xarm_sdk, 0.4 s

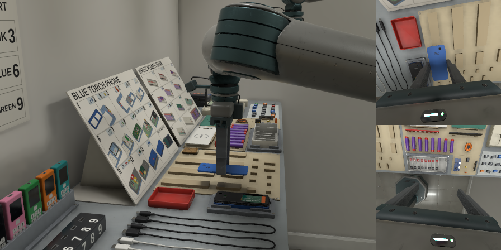R 451 -435 233, 0 0 -100, 0 -100 0, 128. L 567 88 62, 1 0 -100, 10 -99 0, 54. Base. Camera 358 997 412, 30 -92 -26, -95 -31 -1
right.set_servo_cartesian([451.1, -434.9, 233.3, -179.8, 0.1, 0.0])
right.set_gripper_position(850)
left.set_servo_cartesian([566.8, 87.8, 61.6, 180.0, -0.6, 5.9])
left.set_gripper_position(355)
base.move(0.0, 0.0, 0.0)

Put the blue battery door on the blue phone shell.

right.set_servo_cartesian([451.1, -434.8, 233.5, -179.8, 0.1, 0.0])
left.set_servo_cartesian([509.7, 165.2, 52.9, 180.2, -0.1, 6.0])
left.set_gripper_position(335)
